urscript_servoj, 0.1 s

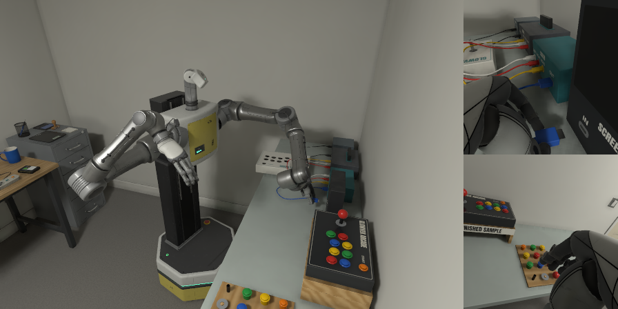R joints 4 84 49 132 -92 101 -121, 381 -382 333, 18 18 -97, 94 -33 12, 104, tips 9 -10 133, 25 112 135, 7 113 135, -11 113 131. L joints 95 24 -107 68 -105 95 1, 705 131 42, 51 16 -84, 29 -96 0, 6, tips 17 -35 122, 19 -66 123, 7 -49 68, -11 -47 60. Torso joints 642. Base. Camera 1080 -1024 904, -53 71 -47, 80 60 -1
servoj([0.0654, 1.4636, 0.8537, 2.2956, -1.6088, 1.7581, -2.1098]) # right
rq_move(0) # right
set_thumb([0.009, -0.010, 0.133]) # right
set_index([0.025, 0.112, 0.135]) # right
set_middle([0.007, 0.113, 0.135]) # right
set_ring([-0.011, 0.113, 0.131]) # right
servoj([1.6638, 0.4138, -1.8616, 1.1784, -1.8412, 1.6598, 0.0185]) # left
rq_move(240) # left
set_thumb([0.017, -0.035, 0.122]) # left
set_index([0.019, -0.066, 0.123]) # left
set_middle([0.007, -0.049, 0.068]) # left
set_ring([-0.011, -0.047, 0.060]) # left
set_torso([0.642])
set_base([0.000, 0.000, 0.0000])

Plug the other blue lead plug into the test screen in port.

servoj([0.0653, 1.4630, 0.8546, 2.2959, -1.6082, 1.7588, -2.1099]) # right
servoj([1.6382, 0.3831, -1.8611, 1.0656, -1.8339, 1.6606, -0.0161]) # left
rq_move(255) # left
set_thumb([0.019, -0.053, 0.115]) # left
set_index([0.022, -0.049, 0.114]) # left
set_ring([-0.011, -0.046, 0.060]) # left
set_base([0.000, 0.000, -0.0001])
